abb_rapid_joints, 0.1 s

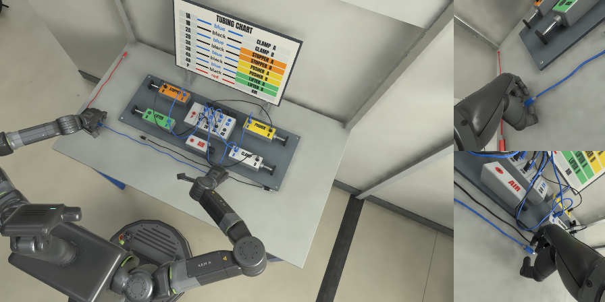R joints 107 55 -120 119 45 -62 80, 489 -240 830, 0 -9 -100, 100 -2 0, 16, tips 18 25 106, 17 69 108, 7 43 75, -10 41 66, -21 40 59. L joints 81 72 -89 110 49 -56 51, 503 359 820, 0 9 -100, -100 -1 0, 13, tips 18 -27 107, 18 -66 108, 7 -43 74, -10 -40 66, -22 -40 59. Torso joints 231. Base. Camera 184 -425 2094, 33 15 -93, 42 -91 0
T_ROB_R: MoveAbsJ [106.8,54.5,-119.5,119.1,45.2,-62.4,80.0], vmax, fine, tool0;
T_ROB_R: g_MoveTo 15.7;
T_ROB_R: Set_thumb [17.6,25.2,106.5];
T_ROB_R: Set_index [17.1,68.7,107.9];
T_ROB_R: Set_middle [6.6,43.1,74.5];
T_ROB_R: Set_ring [-9.9,40.7,65.9];
T_ROB_R: Set_little [-21.5,39.5,59.3];
T_ROB_L: MoveAbsJ [80.7,71.9,-89.0,110.5,48.7,-56.0,50.9], vmax, fine, tool0;
T_ROB_L: g_MoveTo 12.6;
T_ROB_L: Set_thumb [17.6,-27.1,106.6];
T_ROB_L: Set_index [17.6,-66.2,107.7];
T_ROB_L: Set_middle [6.5,-43.3,74.0];
T_ROB_L: Set_ring [-9.6,-39.9,66.2];
T_ROB_L: Set_little [-21.7,-39.6,59.1];
Set_torso [230.6];
Set_base [0.0,0.0,0.0];

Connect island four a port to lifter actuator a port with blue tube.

T_ROB_R: MoveAbsJ [105.6,54.0,-119.3,117.6,44.4,-61.4,80.2], vmax, fine, tool0;
T_ROB_R: Set_thumb [17.5,25.1,106.5];
T_ROB_R: Set_index [16.5,68.0,107.8];
T_ROB_R: Set_middle [6.6,43.1,73.7];
T_ROB_R: Set_ring [-9.9,40.7,66.0];
T_ROB_R: Set_little [-21.3,39.5,59.3];
T_ROB_L: MoveAbsJ [80.0,71.6,-89.1,110.2,47.8,-55.4,51.4], vmax, fine, tool0;
T_ROB_L: g_MoveTo 12.5;
T_ROB_L: Set_thumb [18.0,-27.7,106.6];
T_ROB_L: Set_index [17.6,-66.1,107.7];
T_ROB_L: Set_middle [6.6,-43.7,73.4];
T_ROB_L: Set_ring [-9.7,-39.8,66.2];
T_ROB_L: Set_little [-21.5,-39.6,59.2];
Set_base [0.0,-0.1,0.0];
